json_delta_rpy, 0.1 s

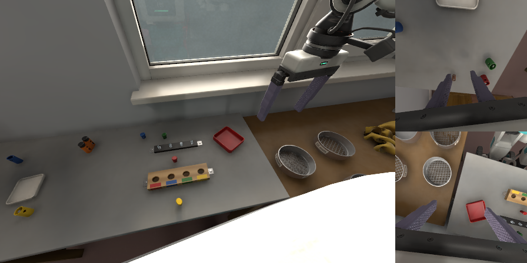R 365 -362 224, 0 0 -100, 0 100 0, 128. L 450 695 67, -7 29 -96, -98 -21 0, 50. Base. Camera 144 -23 492, 62 -19 -76, -30 -95 0

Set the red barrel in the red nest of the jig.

{"left": {"position": {"x": -14.7, "y": 7.7, "z": 2.3}, "rotation": {"roll": -2.8, "pitch": -0.7, "yaw": 0.8}}}
